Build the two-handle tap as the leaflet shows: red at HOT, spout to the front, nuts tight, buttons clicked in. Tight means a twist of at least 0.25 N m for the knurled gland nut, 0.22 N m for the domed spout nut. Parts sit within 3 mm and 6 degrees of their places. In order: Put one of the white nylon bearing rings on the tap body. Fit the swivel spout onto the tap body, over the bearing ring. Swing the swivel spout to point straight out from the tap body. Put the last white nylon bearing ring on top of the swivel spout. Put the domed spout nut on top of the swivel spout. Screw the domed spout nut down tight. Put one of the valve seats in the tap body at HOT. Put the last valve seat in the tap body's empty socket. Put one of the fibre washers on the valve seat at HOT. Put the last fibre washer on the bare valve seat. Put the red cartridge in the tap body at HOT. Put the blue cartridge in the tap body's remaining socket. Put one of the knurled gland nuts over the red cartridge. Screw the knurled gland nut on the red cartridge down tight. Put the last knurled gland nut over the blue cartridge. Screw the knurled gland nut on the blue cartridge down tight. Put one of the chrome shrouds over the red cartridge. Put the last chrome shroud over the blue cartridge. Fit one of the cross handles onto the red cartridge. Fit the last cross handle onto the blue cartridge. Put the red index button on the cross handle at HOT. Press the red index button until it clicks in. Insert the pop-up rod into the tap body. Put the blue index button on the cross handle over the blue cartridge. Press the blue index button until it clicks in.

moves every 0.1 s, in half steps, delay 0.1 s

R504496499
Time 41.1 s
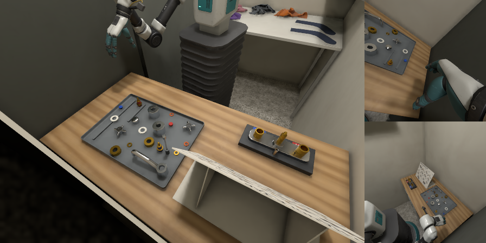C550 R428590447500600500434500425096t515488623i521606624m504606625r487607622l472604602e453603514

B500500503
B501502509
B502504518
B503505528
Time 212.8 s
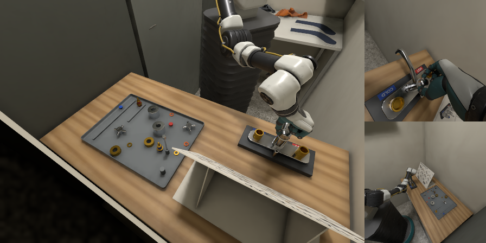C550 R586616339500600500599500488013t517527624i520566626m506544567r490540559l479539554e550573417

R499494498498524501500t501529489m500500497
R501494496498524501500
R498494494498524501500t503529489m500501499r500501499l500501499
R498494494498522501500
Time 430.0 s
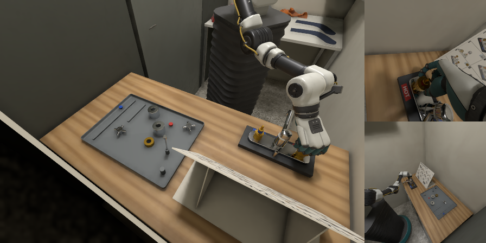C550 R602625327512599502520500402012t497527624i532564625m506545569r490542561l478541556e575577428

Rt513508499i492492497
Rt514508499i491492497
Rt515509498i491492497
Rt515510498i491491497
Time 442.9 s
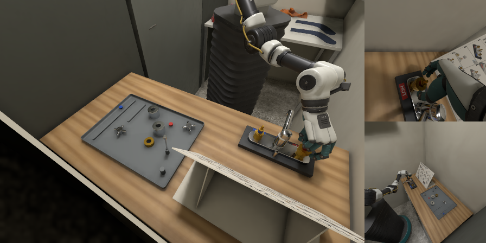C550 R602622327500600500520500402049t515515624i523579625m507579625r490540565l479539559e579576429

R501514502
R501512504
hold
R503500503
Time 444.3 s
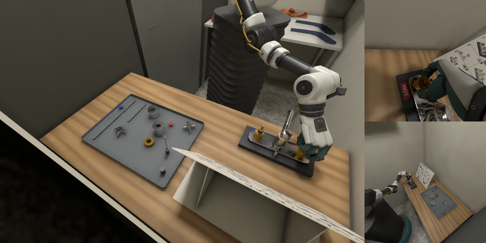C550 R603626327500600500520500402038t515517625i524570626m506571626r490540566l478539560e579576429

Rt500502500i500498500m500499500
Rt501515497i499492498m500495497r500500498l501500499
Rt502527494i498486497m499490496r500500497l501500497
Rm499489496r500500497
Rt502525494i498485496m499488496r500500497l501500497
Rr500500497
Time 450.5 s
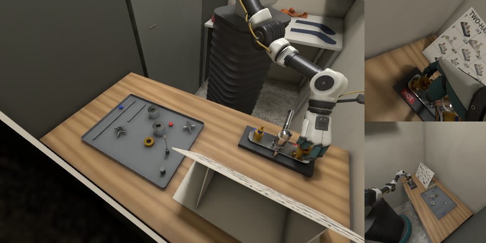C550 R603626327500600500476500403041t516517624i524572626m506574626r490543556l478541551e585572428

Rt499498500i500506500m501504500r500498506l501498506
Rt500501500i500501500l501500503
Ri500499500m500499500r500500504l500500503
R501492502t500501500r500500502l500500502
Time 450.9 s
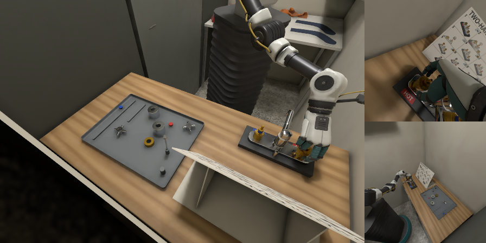C550 R603626327500600500476500403052t515513624i524580625m507580625r490541562l478540557e585572428

R501476504r500500502
R501454504r500500502
R498434505r500500502l501500501
R489422506500504500500r500499501
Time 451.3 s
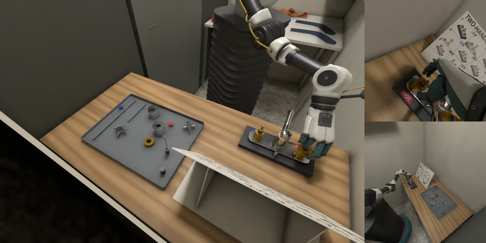C550 R603618327500600500476500403050t515514624i524579625m506579625r490541565l478540559e585572429

R470418510500508500500r500499501
R448424514500514500500
R420446521500520500500
R405466524501524502500
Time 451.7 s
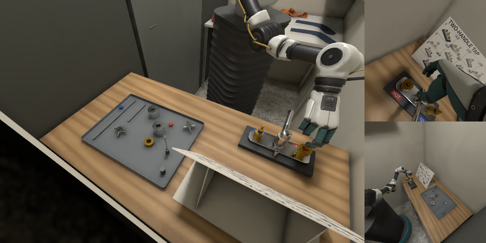C550 R595605329501600500469500405050t515514624i524579625m506579625r490540566l479540559e583574429

R393484528501526502500
R391492529500528500500
R388498532500530500500
R390498529501530502500
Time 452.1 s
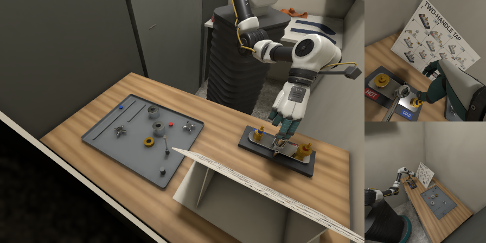C550 R570603335500600499449500414050t515514624i523579625m506579625r490540566l479540559e569582431

R393510528501528502500
R397528527502526499500
R419554524502520499500
R444570517501514502500
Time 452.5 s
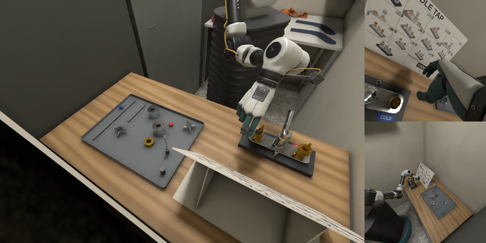C550 R550609340501600500435500424050t515514624i523579625m506579625r490540566l479540559e556587434

R474570511501508502500
R491550505
R501522502
R501506502
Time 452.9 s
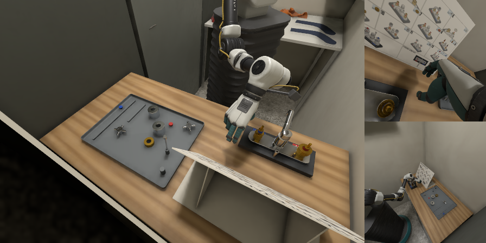C550 R546620341500600501432500427050t515514624i523579625m506579625r490540566l479540559e553589437

hold
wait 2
Ri500501500m500499500
Rt500494501i499508501m499489495
Rt500485501i496517501m499474480
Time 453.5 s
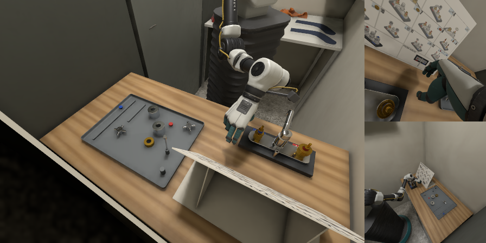C550 R546620341500600500432500426050t515514624i523579625m506579625r490540566l479540559e553589438

Rt500478500i494522499m500468462
Rt500480498i493517497m501477459
Rm501491471
hold
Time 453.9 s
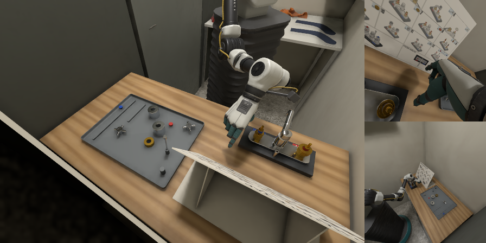C550 R546620341500600500432500426067t515492624i518603625m506545588r490540566l479540559e553589438

Rm500500495
hold
hold
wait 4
R499478504t500517502i500488501
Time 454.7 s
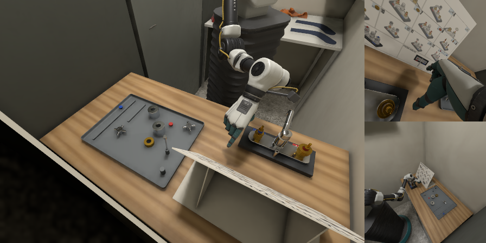C550 R546620341500600500432500426070t515488623i515602625m506544574r490540566l479540559e553589438

R493458504498502501500
R470438506497506499500i500489500
R444434511497510499500t500509499i500492499
R416452514497514499500t500502500i500501500
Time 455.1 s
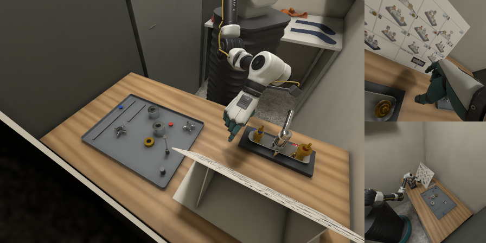C550 R544614341500600500431500428048t515504625i515590626m506544574r490540566l479540559e551589437

R398478518497516497500t500505500i500495500m500500499r500500499
R388492519497518497500t500504500m500499500r500500501
R388494519495518498500t500503500i500497500m500500501r500500501
R390494519495518498500t500502500i500497500m500500501
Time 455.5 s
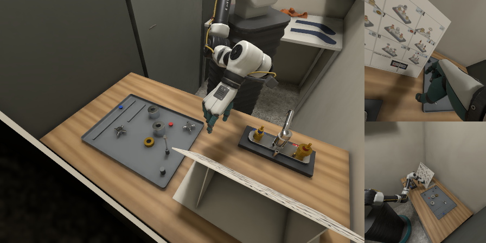C550 R524608344502600497424500436040t515509625i515585626m506543574r490540566l479540559e534587438

R390494519495518498500m500501500r500500499
R390496519497518499500t500505500i500493500m500500498r500500498l500500499
R390496519497518499500t500500499i500499500m500500499r500500499l500499500
R390496519495520498500t500505499i500494499m500500499r500500499
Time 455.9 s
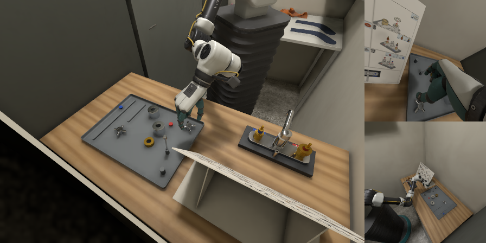C550 R501608347503600494416499446036t515512625i515581626m506544574r490540566l479540559e514581442

R390496519495520498500t500499500i500502500m500500501r500500501l500500501
R390498519496518499500
R392506518497518499500
R402526517497516499500
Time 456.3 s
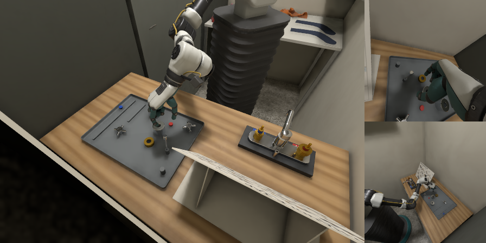C550 R479608351504600491409499458034t515513624i515580626m506544574r490540566l479539559e498571447

R416550514497514499500
R443574511497510499500
R470582506
R491568503498502501500
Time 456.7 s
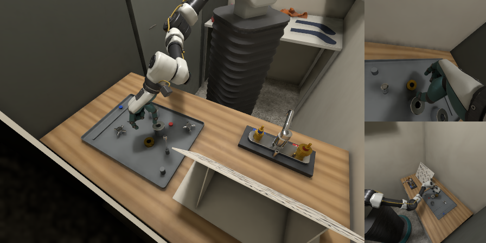C550 R461617353504599489406501467035t515512625i515581626m506544574r490540566l479539560e496569448

R503542501
R505522502
R503512503
hold
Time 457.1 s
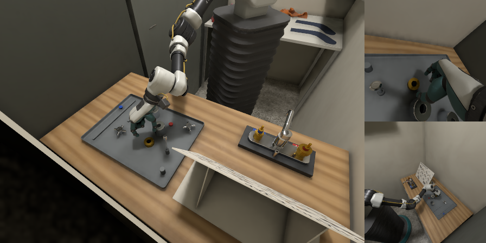C550 R459629353504599488405500468035t515512625i515581626m506544574r490540566l479539560e501573447

hold
hold
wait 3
R505506496500498500500
R508518487500496500500
